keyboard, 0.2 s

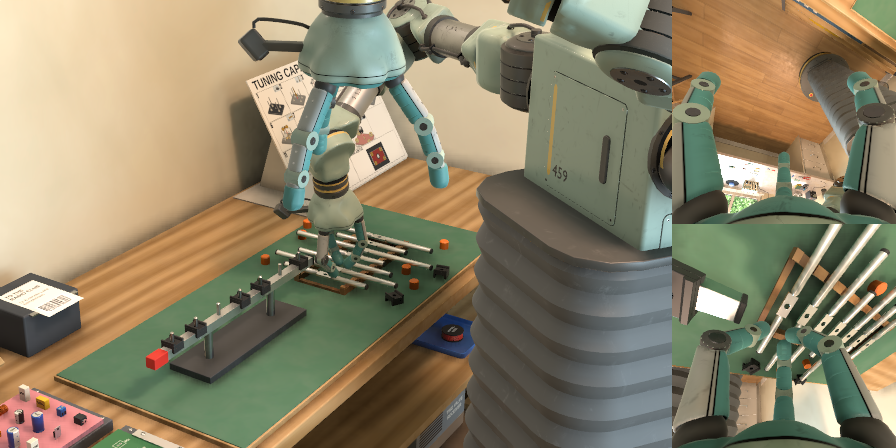R 17 845 1768, 12 97 19, 52 -22 83, 15, tips 0 -27 147, 9 5 147, -8 5 147. L 17 371 975, 0 100 0, -38 0 92, 142, tips 0 82 147, 71 -41 147, -71 -41 147. Base. Camera 906, 0 40 92, 100 -1 0

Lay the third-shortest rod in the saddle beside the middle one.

R> d1 f6 x1
